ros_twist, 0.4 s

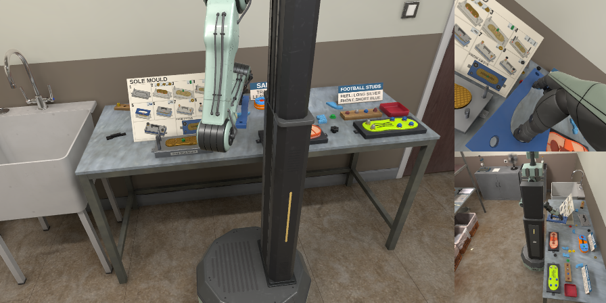R 45 -266 162, 4 -2 -100, -8 -100 1, 115, tips 22 4 151, 30 139 143, 5 156 143, -16 141 141. Base. Camera 180 1000 825, -7 -82 -57, -99 11 -4

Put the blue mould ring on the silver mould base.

twist: {linear: {x: 0.095, y: 0.041, z: 0.020}, angular: {x: 0.00, y: 0.01, z: 0.74}}
gripper: {position: 0.115}
thumb: {thumb_x: 0.000, thumb_y: 0.000, thumb_z: 0.000}
index: {index_x: 0.000, index_y: 0.000, index_z: 0.000}
middle: {middle_x: 0.000, middle_y: 0.000, middle_z: 0.000}
ring: {ring_x: 0.000, ring_y: 0.000, ring_z: 0.000}
cmd_vel: {linear: {x: 0.000, y: 0.000}, angular: {z: 0.000}}
